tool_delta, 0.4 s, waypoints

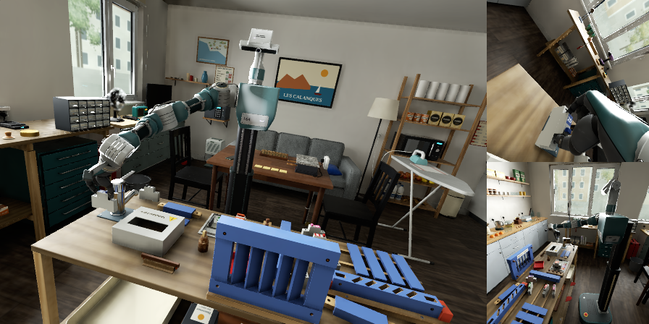R -431 409 749, 8 94 33, -97 0 24, 25, tips 15 19 124, 16 73 125, 6 45 63, -10 42 56, -22 42 51. Base. Camera 546, 4 29 96, 99 -14 0

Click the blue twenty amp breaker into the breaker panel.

R488499467500500500485t501518497i502483496m500499500r500500500l501499501 B500500500
